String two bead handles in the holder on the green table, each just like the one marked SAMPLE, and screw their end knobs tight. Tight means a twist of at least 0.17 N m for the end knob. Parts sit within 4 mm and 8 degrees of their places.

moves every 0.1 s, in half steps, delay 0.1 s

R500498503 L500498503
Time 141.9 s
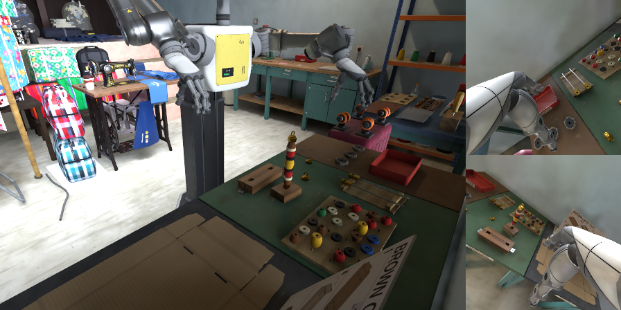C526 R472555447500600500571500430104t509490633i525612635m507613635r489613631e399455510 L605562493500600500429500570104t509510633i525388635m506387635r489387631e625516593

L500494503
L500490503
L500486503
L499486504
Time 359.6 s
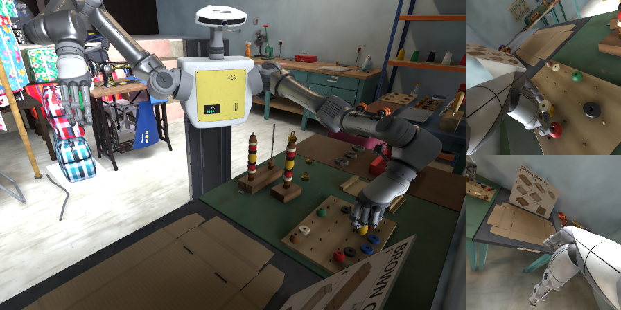C526 R406555424500600500535500406104t509490633i525612635m507613635r489613631e367483527 L587615389499600500585501553012t517469622i518429623m507453576r489456568e591571484

hold
hold
hold
L500500504
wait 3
L500490504
L500478504
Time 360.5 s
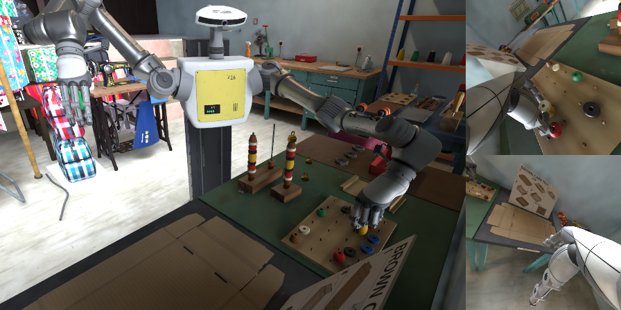C526 R405555424500600500535500406104t509490633i525612635m507613635r489613631e367483527 L587615389499600500584501553011t517469622i518429623m507453576r489456568e591571484

L501464503
L500458504
L500460504
L500468504
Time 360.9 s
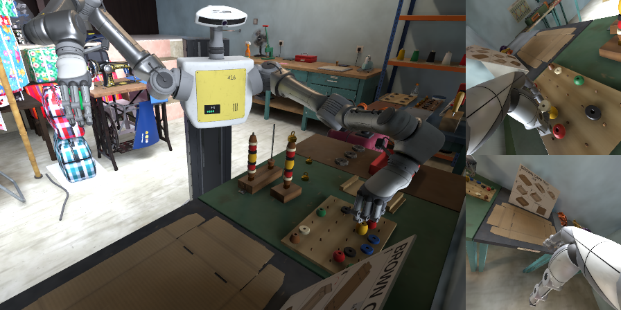C526 R406555424500600500535500406104t509490633i525612635m507613635r489613631e367483527 L587610389499600500584501554012t517469622i518429623m507453576r489456568e592569484

L501482503
hold
hold
L500498504
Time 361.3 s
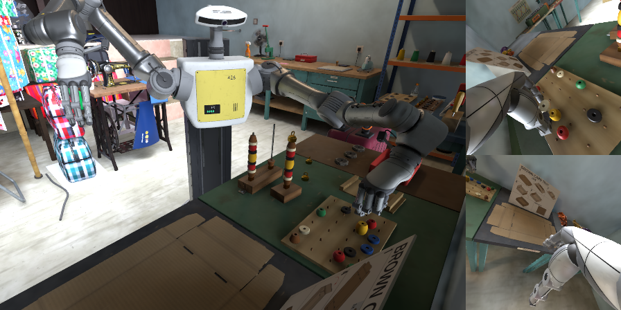C526 R405555424500600500535500406104t509490633i525612635m507613635r489613631e367483527 L587605389499600500584501553012t517469622i518429623m507453576r489456568e592567484

hold
B499500500
B491497500
B479493500
B470490500
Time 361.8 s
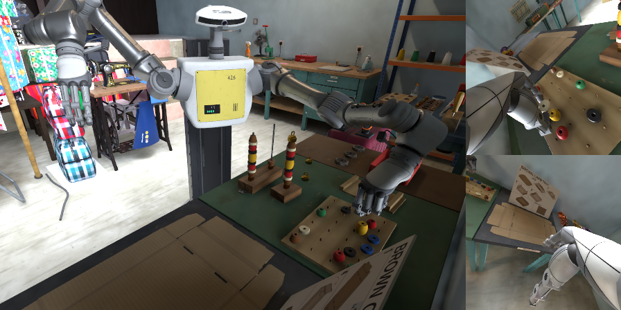C526 R405555425500600501535501406104t509490633i525612635m507613635r489613631e367483528 L587606389499600500585501553012t517469622i518429623m507453576r489456568e592567485

B473491500
B485495500
hold
Lt499498500m500500499r500499499
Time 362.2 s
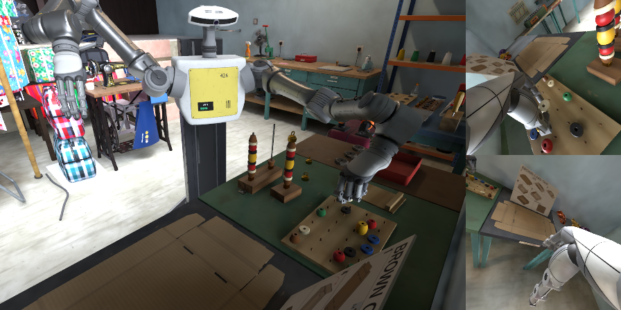C526 R397554435501600500535499406104t509490633i525612635m507613635r489613631e360483536 L579603399500600499585501553012t517469622i518429623m507453576r489456568e585567493

Lt499498500
Lt499497500
Lt499497499
Lt499497499
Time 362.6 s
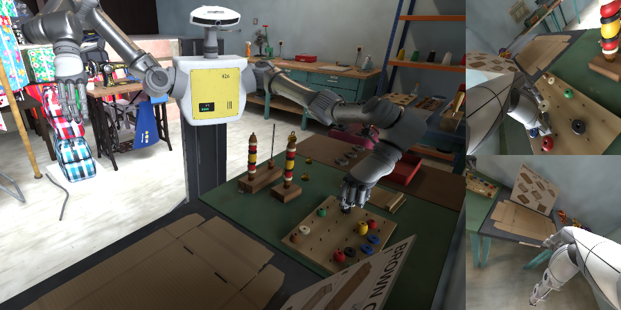C526 R399555432500600501535501406104t509490633i525612635m507613635r489613631e360483536 L581606397499600500584501554012t516469622i518429623m507453575r489456567e585567493

Lt499498499
Lt499498499
Lt499498500
Lt499498500
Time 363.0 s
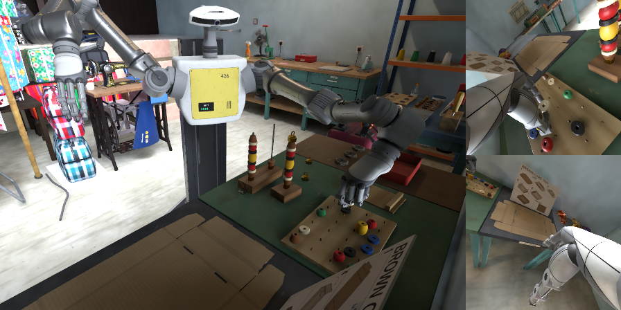C526 R398555433500600500535500406104t509490633i525612635m507613635r489613631e360483535 L580606398499600500584501553011t517468622i518429623m507453575r489455567e585567493

L500488504t499498500
L500474504t499497499
L498452508500496500500t499497499
L495428515500492500500t499497499
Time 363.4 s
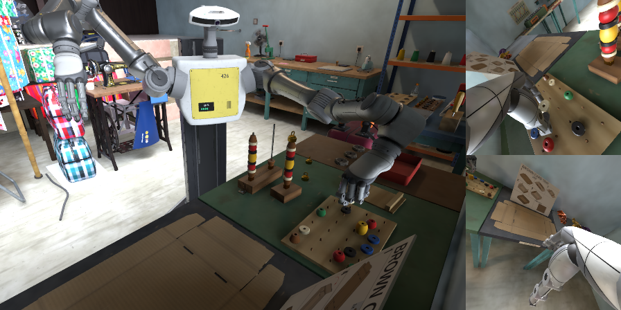C526 R398555433500600500535500406104t509490633i525612635m507613635r489613631e360483536 L580603398499600500584501554012t516469622i518429623m507453575r489455567e585566492

L485412531500490500500t499498499
L475406548500488500500t499498499
L468412562500488500500t499498500
L463418573501488503500t499498500
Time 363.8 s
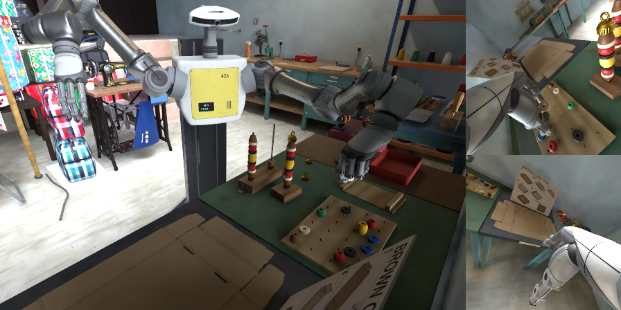C526 R398555433500600500535500406104t509490633i525612635m507613635r489613631e360483536 L577587403500600499581500559011t517468622i518429623m507453575r489455567e592565497

L457428581501486503500t499498500
L452436586501486503500t499497499
R501498503 L450444591504488502500t499497499e535504537
L448452595504488502500t499497499e534500536
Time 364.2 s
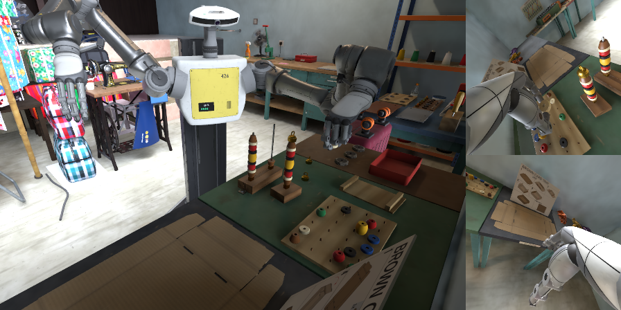C526 R398555433500600500535500406104t509490633i525612635m507613635r489613631e360483535 L568572418501600498574501567012t516469622i518429623m507453575r489455567e602568506

L447462597504488502500t499498499
L445472600501488503500t499498499
L444486602503488504500t499498500
L444500602504486502500t499498500
